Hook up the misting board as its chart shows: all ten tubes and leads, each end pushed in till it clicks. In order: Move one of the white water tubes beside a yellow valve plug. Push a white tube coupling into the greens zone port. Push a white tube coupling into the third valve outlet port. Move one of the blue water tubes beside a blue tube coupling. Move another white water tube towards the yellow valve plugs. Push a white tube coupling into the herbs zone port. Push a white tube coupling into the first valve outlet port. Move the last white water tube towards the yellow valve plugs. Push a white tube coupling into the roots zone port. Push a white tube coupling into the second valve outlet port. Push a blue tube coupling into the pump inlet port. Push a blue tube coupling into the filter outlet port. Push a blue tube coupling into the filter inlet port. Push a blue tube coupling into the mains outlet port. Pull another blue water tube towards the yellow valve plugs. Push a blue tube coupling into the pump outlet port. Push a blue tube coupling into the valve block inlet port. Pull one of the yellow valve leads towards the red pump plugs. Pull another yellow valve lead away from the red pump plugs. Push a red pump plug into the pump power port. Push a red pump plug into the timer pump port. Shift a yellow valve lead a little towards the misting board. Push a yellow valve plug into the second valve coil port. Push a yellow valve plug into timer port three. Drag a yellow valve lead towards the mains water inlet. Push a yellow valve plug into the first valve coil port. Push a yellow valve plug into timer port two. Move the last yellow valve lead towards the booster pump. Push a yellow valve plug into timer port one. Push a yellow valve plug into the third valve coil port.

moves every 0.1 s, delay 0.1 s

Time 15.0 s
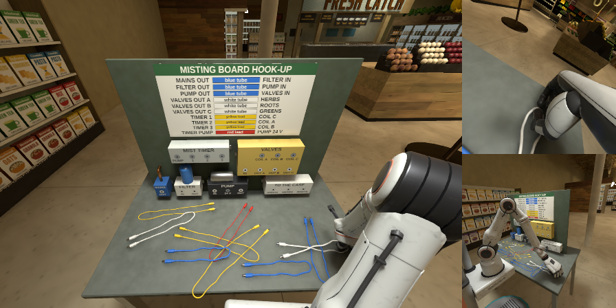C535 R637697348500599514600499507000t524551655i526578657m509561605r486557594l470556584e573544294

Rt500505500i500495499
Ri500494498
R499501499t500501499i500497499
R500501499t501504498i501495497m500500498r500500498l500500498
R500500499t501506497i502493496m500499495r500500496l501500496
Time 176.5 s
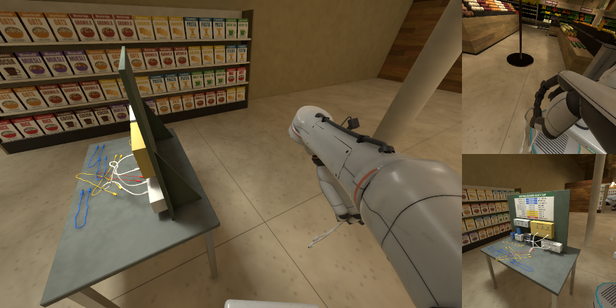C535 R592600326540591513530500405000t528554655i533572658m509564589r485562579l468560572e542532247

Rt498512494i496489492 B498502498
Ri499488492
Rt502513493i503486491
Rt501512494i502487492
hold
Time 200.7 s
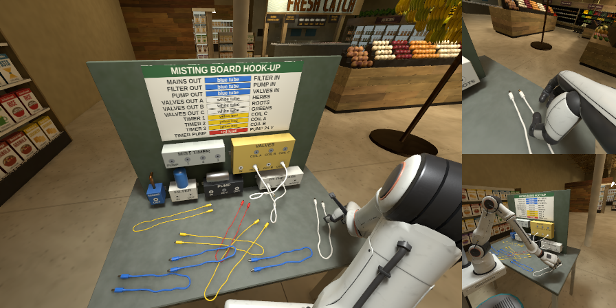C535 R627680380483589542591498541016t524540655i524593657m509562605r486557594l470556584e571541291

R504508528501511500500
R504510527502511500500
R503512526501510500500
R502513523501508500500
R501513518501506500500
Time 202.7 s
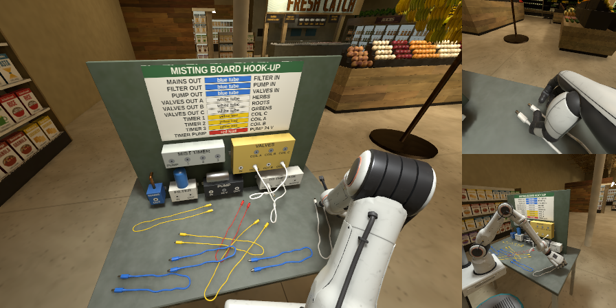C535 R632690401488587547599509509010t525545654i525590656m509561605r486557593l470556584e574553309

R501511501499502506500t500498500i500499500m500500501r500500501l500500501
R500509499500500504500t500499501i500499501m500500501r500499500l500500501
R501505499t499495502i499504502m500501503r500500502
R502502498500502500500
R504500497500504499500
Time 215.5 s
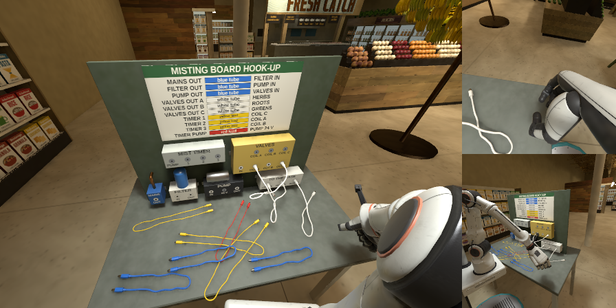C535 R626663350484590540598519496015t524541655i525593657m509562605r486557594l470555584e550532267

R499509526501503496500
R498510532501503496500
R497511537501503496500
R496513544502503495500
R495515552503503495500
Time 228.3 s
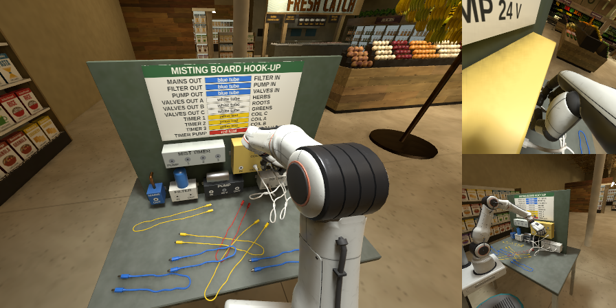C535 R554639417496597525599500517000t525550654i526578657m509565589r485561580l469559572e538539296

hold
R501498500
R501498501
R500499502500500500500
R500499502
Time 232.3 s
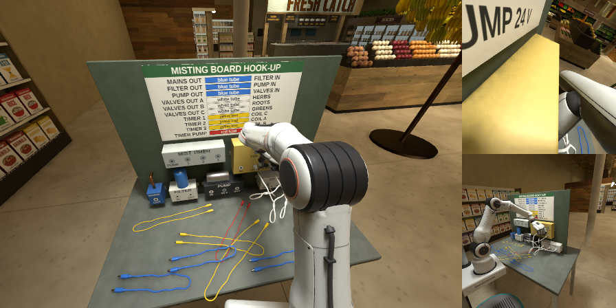C535 R553639419497597523600500510016t524540655i524593657m509562605r486557594l470556584e537541300

R504494480
R503492474500499500500
R493488470501492500500
R480485469502485499500
R472485473503479498500
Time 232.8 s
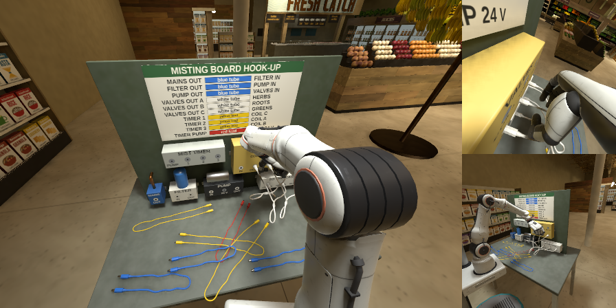C535 R550634405495597525598499521022t524536654i524598657m509562605r486557594l470556585e539535284

R467489480504475497500
R464493484504474498500
R462495484504473499500
R462496483504473499500
R461499482504473499500
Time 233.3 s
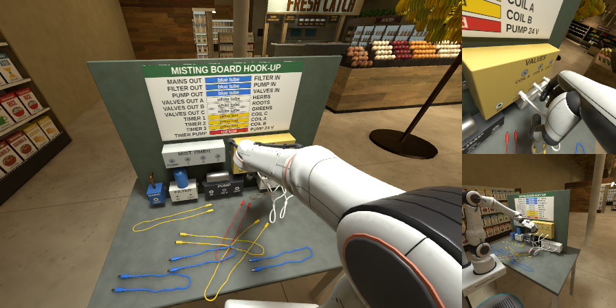C535 R530630396487595529576491564022t524536654i524598657m509562605r486557594l470556585e543531263

R460503482504473499500
R460506481503473499500
R458510478503472499500
R458513477502472499500
R458518475501473500500
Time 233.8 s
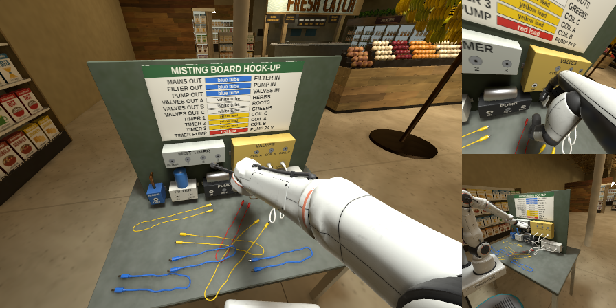C535 R506635384478594525534483593022t524536654i524598657m509562605r486557594l470556585e546531252

R460520475500474501500
R468519478500479501500
R477515484499484501500
R482514487498487501500
R483514488498488501500
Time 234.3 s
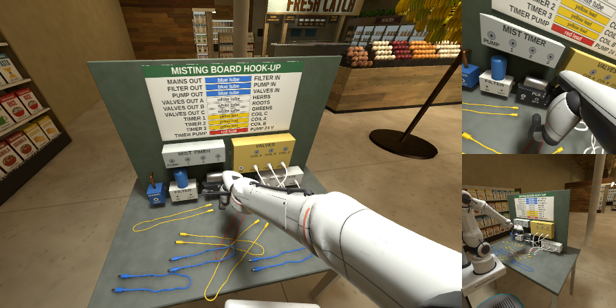C535 R490643373471595515498483599022t524536654i524598657m509562605r486557594l470556585e547531253

R478519483498485501500
R470526476497480501500
R466532471496477501500
R465535470495477501500
R467536470494477502500
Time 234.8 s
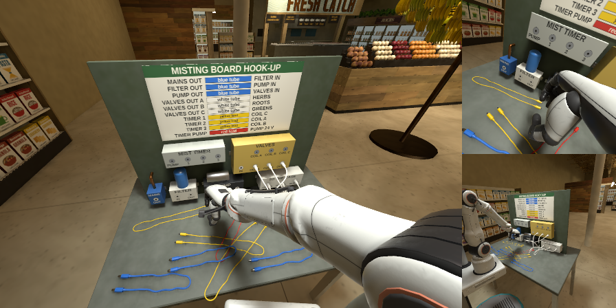C535 R474658359469595499463489592022t524536654i524598657m509562605r486557594l470556585e542531264

R468536470493477503500
R469537470493478504500
R471538471492479505500
R474537473492480505500
R477534476493482505500
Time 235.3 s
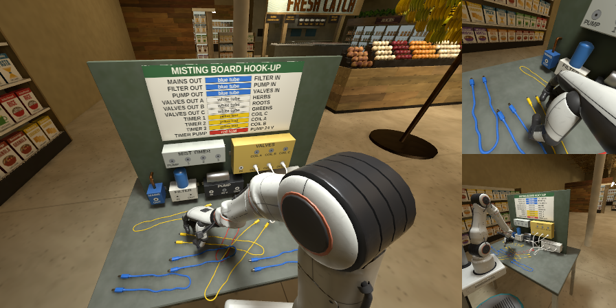C535 R457678341471592474429497570022t524536654i524598657m509562605r486557594l470556585e529537287

R482528481494487504500
R487522487495491503500
R493513493
R498505497499499501500
R501500499
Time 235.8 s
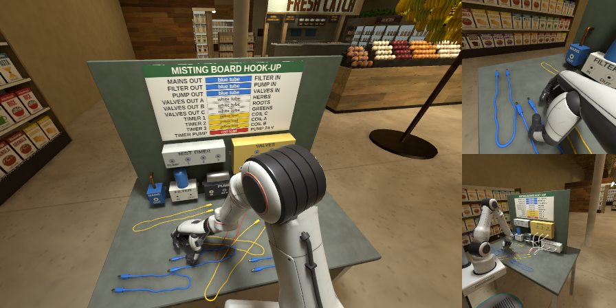C535 R451688334472589463419499559022t524536654i524598657m509562605r486557594l470556585e522543299

hold
hold
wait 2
R500500501
hold
hold
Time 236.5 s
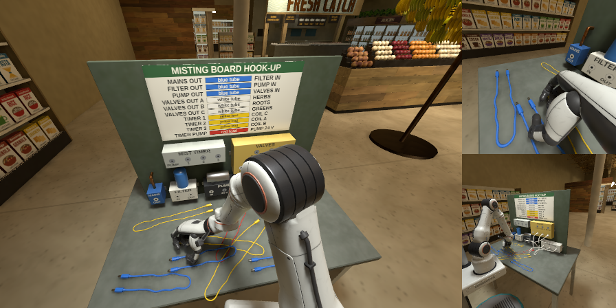C535 R451688334472589463419499559022t524536654i524598657m509562605r486557594l470556585e522544300

hold
R486505495
R473511490500499501500
R479514491
R494513497
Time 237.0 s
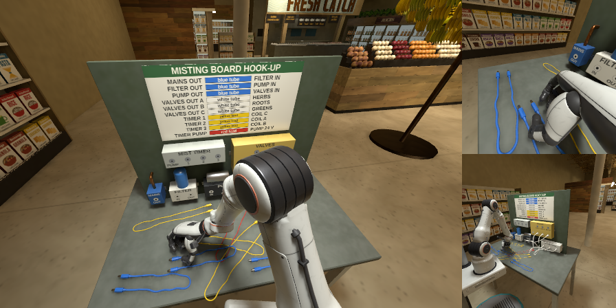C535 R444692332472588462418499558022t524536654i524598657m509562605r486557594l470556585e516547302

R501510500
R501507500
R500504499
hold
R501501499
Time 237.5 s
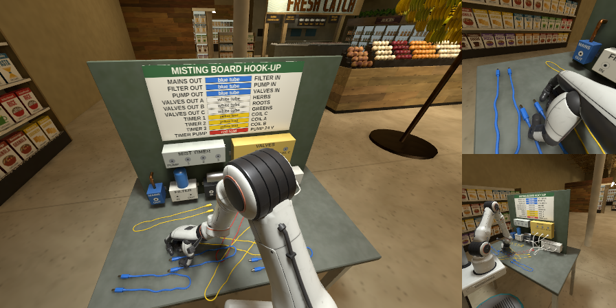C535 R443696332472588463419498558022t524536654i524598657m509562605r486557594l470556585e515549304

hold
Rr499501500
Rt501508500i501495500r500501500
Rt500507500
Rt500504500i501495500
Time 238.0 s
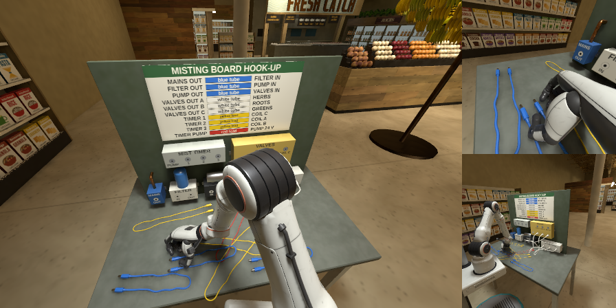C535 R443696332472589463419498558017t525540655i524595657m509562605r486557594l470556585e515549304

R500500499i501495500
Ri500495500
R501500499t500502500i500495500
Rt500503500i500495500
Rt500504500i501494500
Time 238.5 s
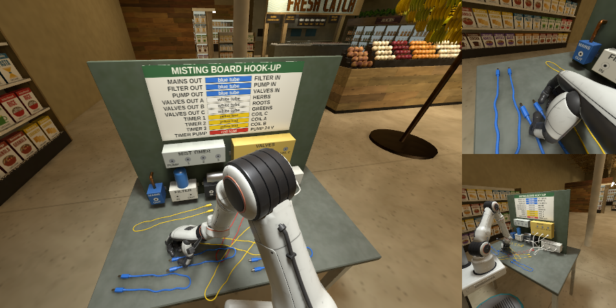C535 R443696332472589463419498558010t524543655i525587657m509562605r486557594l470556585e515549304

Rt500504500i501494500
Rt500504500i501494500
Rt500501499i500498498l500500499
Rt500504498i500495497m500500497r500500497l500500497
Rt500504498m500499495r500500496l501500496
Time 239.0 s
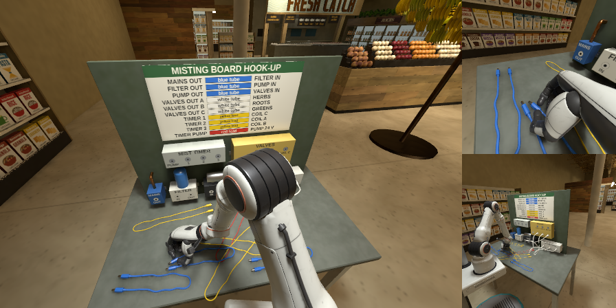C535 R443696332472589463419498558003t525546654i526581656m509562605r486557594l470556584e515549304

Rt500505499i501495499r500500496l501501496
Rm500500495r500500496l501501496
R501500499500500500500m500500495r500500496l501501497
Rm500500496r500501496l500501497
Ri500496498m500500496r500501496l500501497
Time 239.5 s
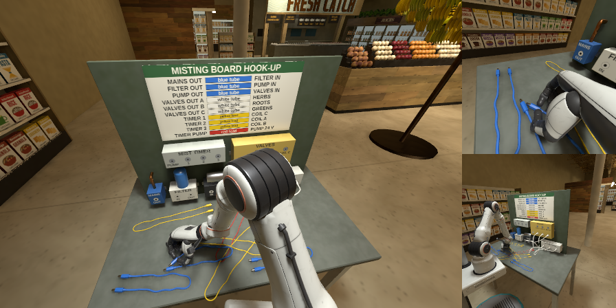C535 R443696332472588463419498558000t524548654i526578656m509561597r486557587l470557578e515549304

Rm500500496r499501496l500501497
R501499499t501508497i501493497m500501497r499501497
R500497499i502492496m500502500r499502499
R500494500t501510496i502491495m500501502r500501501l501499501
R500489500t502511496i502490495
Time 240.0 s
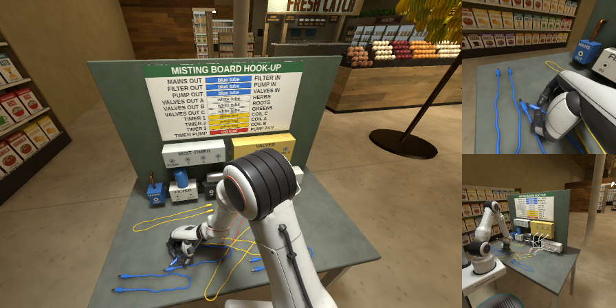C535 R443695332472588463419498558000t524549655i527578656m510563593r486559583l469558575e515548303

R504481502501503498500t502512495m500500499r500501499l500500499
R509472509505508493500i502489494m500501497r499501497l500501498
R513470514507513489500t502513494i502488493r499501497
R515476517507518485500i502487493r500501499
R517483520507521483500t502514494
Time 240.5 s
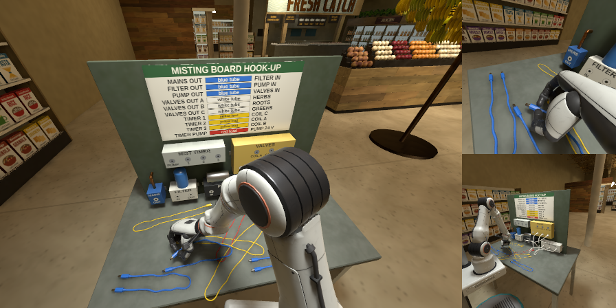C535 R447684337477593473428503570000t524549655i527578657m510563591r485560581l469559574e523538287

R517487522509522483500m500500501r500500501l501500501
R517490522509522484500t503515493i502486492
R517492521510522485500i502485491r500500501l501499501
R517493522511523485500t503516492i503485491m500499501r500500501
R516494523512524487500
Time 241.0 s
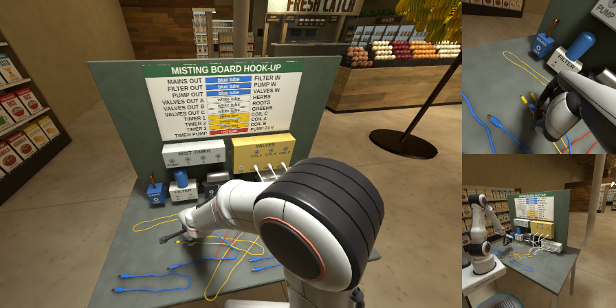C535 R457678350497600493465505594000t524549655i526578657m510563592r486560582l470558575e524535278

R516496523512524487500t503517491i503484490
R515497522513523488500
R515498522515523489500t503518491i500483489r500500499
R515499521516523490500
R513500521516523491500t506519490i496482488m500501499l500501499
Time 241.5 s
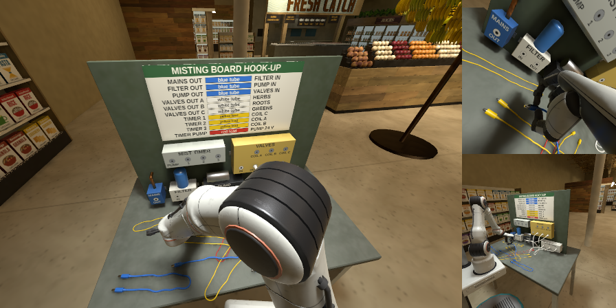C535 R466676364517598513509485599000t522550655i530578657m510562593r486560582l470558575e511541283

R512500521517523492500
R512501521518523493500t505521488m500501499r499501499
R512502520519523494500
R511502520519523496500t504522488i504481487m500500499r500501499
R510502519520522497500
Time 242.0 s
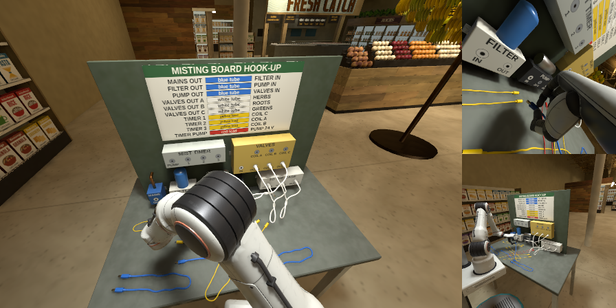C535 R474676376537588530545455577000t525549655i526577657m510564592r485560582l469559574e493556293

R510502519520522498500t504523487i504480486m500500498r500500499l500500499
R509503520520522500500
R508503519520521502500t504524487i505479486r500501498
R506503517518518503500
R504502516515514503500
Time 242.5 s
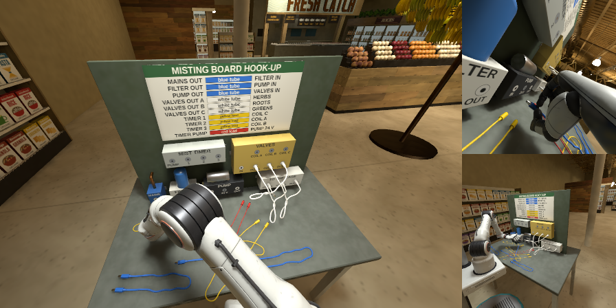C535 R478676387550576541570436533000t525554653i527572654m510564590r486561580l469559573e482575305

R503501515511510503500t502519491i503484491l501501499
R502500512506506502500m500501499
hold
R501500501501500500500t502520489i503482489
hold
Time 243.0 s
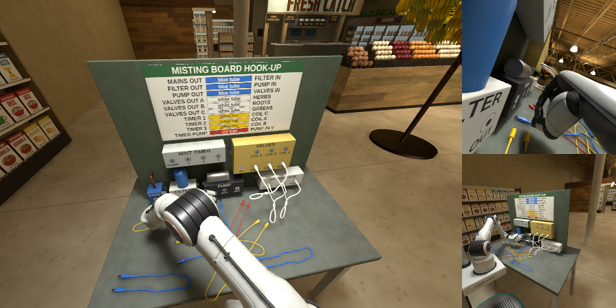C535 R479676393553572544575436515000t525557653i528571654m510564589r486561579l469560572e481582309

hold
R501498498t502516491i503487491m500501497r499501498l500501498
R503490489500500501500t502512493i502491494m500500499r499500499l500500499
R506482478500500503500t500500498i500504499m499498507r500497506l501497503
R509474465500499506500t499488501i498518502m499496514r501496512l501497507
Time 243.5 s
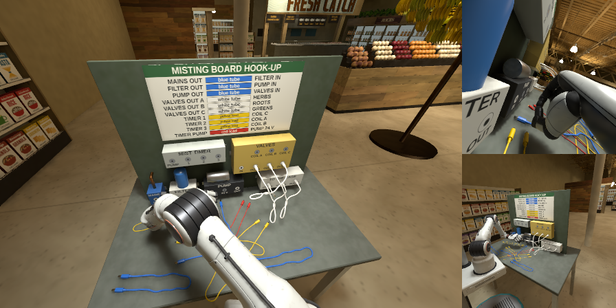C535 R480674390552573545576437515000t525556653i527572654m510565588r485561578l468560571e483576306

R512470456500499508500t499484502i498521503m499498515r501497513l501497509
R514469451500499510500i498515503r500499508
R515471451499499511500t500495501
R515475455499499514500m500500502r499500502l500500502
R515481461499499516500t501501500l501500502
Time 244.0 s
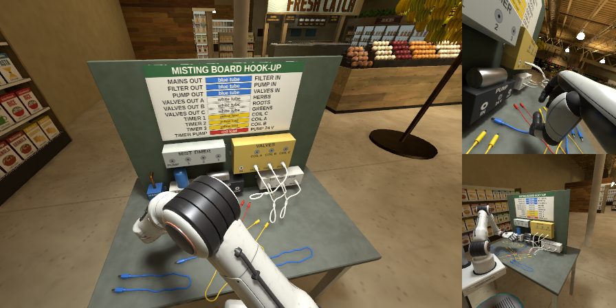C535 R486660367536581547585451518015t524541654i525593657m508562604r486557593l469556581e499549287

R513497484499499518500t500502500l501500503
R508515512498498520500i500499500
R503528533498498518500t500501500
R500532541499498514500
R498533544499498511500
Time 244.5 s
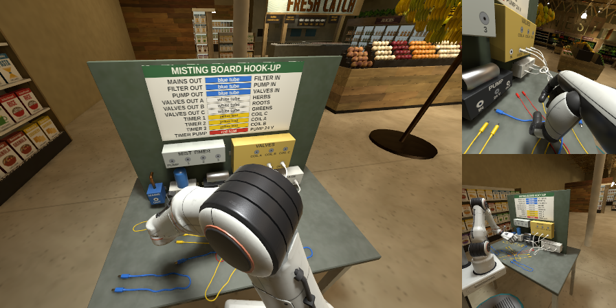C535 R488666369506588547596482522013t524543655i525593657m509561605r486557594l470556584e509543287

R497533545499498510500t500501500
R497531541500499509500
R498528536500499508500
R498523528500498506500
R498518519501499504500
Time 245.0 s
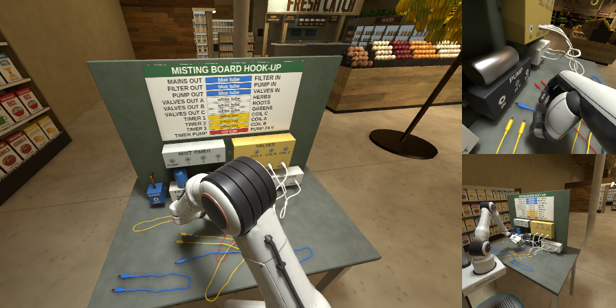C535 R485684391490589545597498524012t524543655i525592657m509561605r486557594l470556584e505552302

R499511510
R500503504
hold
hold
hold
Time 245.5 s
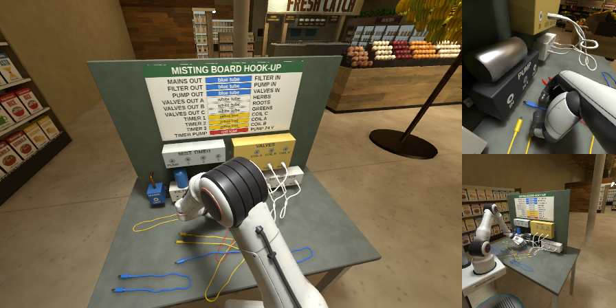C535 R484688395488588546597500525012t524544655i525592657m509561605r486557594l470556584e504554304

hold
R501499499
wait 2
R508505513498501507500
R514511525496503513500
R512513520496502512500
R505511506498501509500
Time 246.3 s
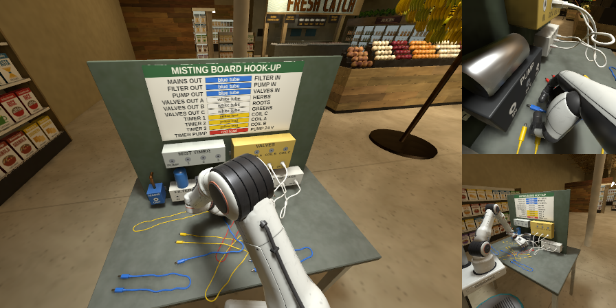C535 R487692402478588543597514522012t524544655i525592657m509561605r486557594l470556584e508555308

R502508499
R502506499
R503504500501501496500
R505502500502503492500
R506500500501504494500
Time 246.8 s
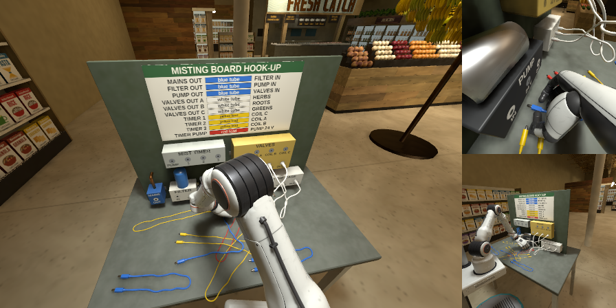C535 R489695403480588544597512520012t524544655i525592657m509561605r486557594l470556584e507557311

R508500500500505498500
R509499500500505500500
R508500500501504498500
R506500500501504494500
R504501500501503491500
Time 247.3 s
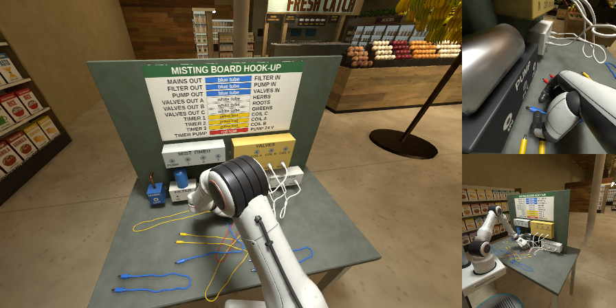C535 R493696403489588546599506512012t524544655i525592657m509561605r486557594l470556584e505560312

hold
hold
hold
hold
Rt500501500
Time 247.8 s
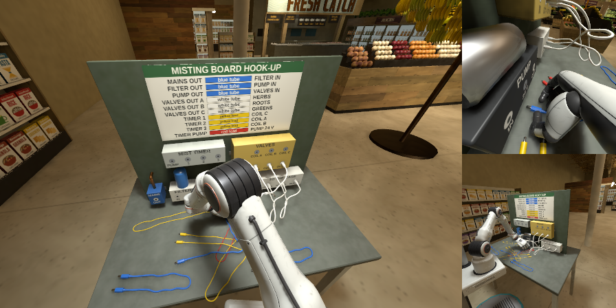C535 R493696403494588546599501511012t524544655i525592657m509561605r486557594l470556584e504562313

Rt500503500i500497500
hold
Rt500503500
Ri500497500
Rt500502500
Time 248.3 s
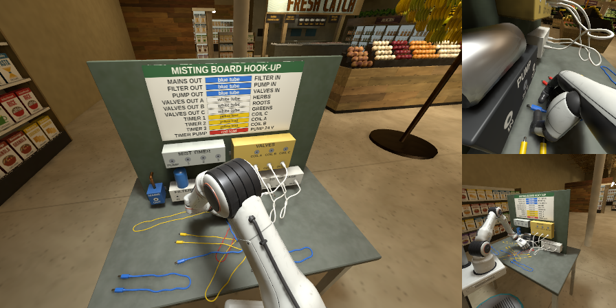C535 R493696403494588546599501511007t524547655i525590657m509561605r486557594l470556584e504562313

Rt500502500i500497500
Rt500503500i500497500
Rt500503500
Rt500503500i501497500
Rt500503500i501497499
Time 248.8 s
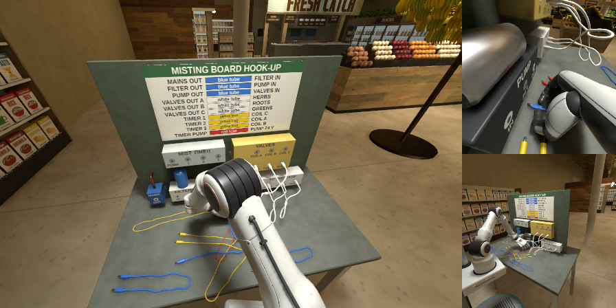C535 R493696403494588546599501511002t524551655i525586658m509561605r486557594l470556584e504562313

Rt500503500i501497499
Rt500503500i500497500
Rt500499499i499501499
R501500499t500501498i500499498m500501498r500500498l500500499
Rt500502498i500497498m500499495r500500496l501500496
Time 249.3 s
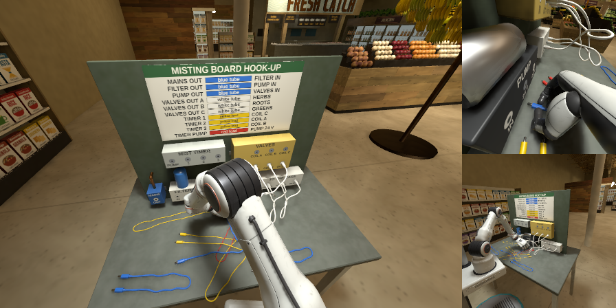C535 R493696403494588546599501511000t524552654i526584656m509562605r486557594l470556584e504562313

R500500499m500500495r500500496
R500500499m500500495r500500496l501501496
Rm500500495r500500496l501501497
R501501499t501503499i501497499m500500496r500501496l501501497
Rm500500496r500501496l500501497
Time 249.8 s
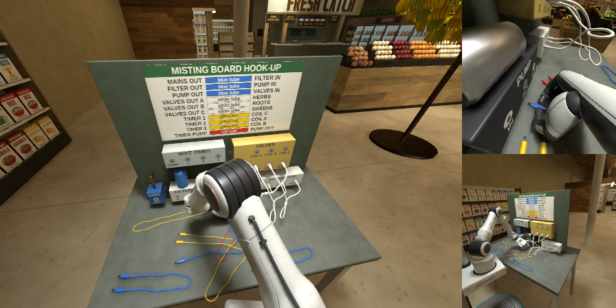C535 R493697403494588547599501511000t525553654i526583656m509561596r486557587l470557578e503562313

R501500499m500500496r500501496l500501497
Ri500497499m500500496r500501496l500501497
Rm500501497r500501496l500501497
Rm500501497
Rm500502498r499502498
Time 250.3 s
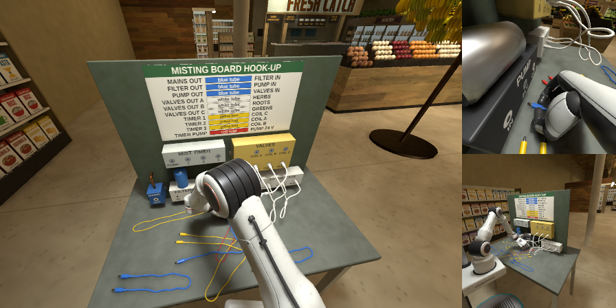C535 R493697403494588546599501511000t525553654i526583656m509563590r486559581l469559573e503562313

hold
R501499499t500504499i500495499m500501500r499502499
R501498499t501511495i502489495m500500503r500500501l501499502
R501497499t502519490i503482490
R500492500t503521489i504480489m500500501r500501500l500500501
R500485498500500499500t503522488m500500498l500501499
R500471485500500497500t503521489r500501498
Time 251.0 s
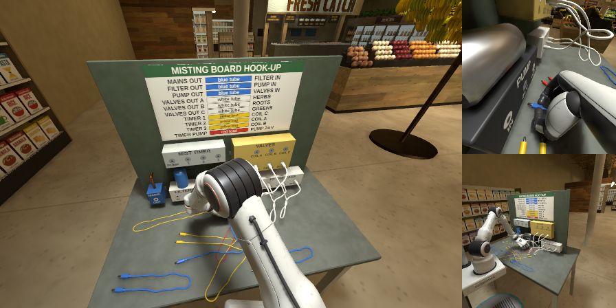C535 R493694403494588547599501511000t524553654i526582656m509564591r486560581l469559574e504560312

R501460469500500495500t502516492i503484492m500501497r500501497l500501498
R500458457500500492500t502514493i502486493
R499465451500500489500t502516491i502484491
R496470447499500486500t502519490i502482490
R494473448499500483500t503521488i503480488m500499501
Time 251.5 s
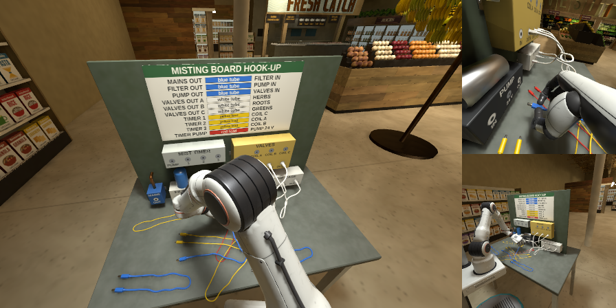C535 R494675384506588547598487512000t524554654i526581656m509565588r486561578l468560572e506548295

R488481461499499479500t503522488i504480488r500500501
R482491479499499476500
R478505505499500477500i501479487
R477515528499500480500
R479519540499500483500
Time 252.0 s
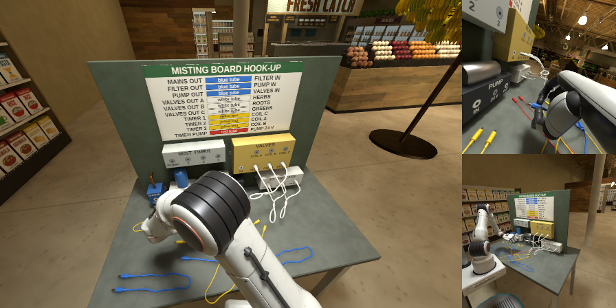C535 R486669373538581545586451514000t524554654i526581656m509564589r486561579l468560572e489562298

R483518542500500487500
R488514538501499491500
R492509530501498495500
R496504519501498497500
R499501508
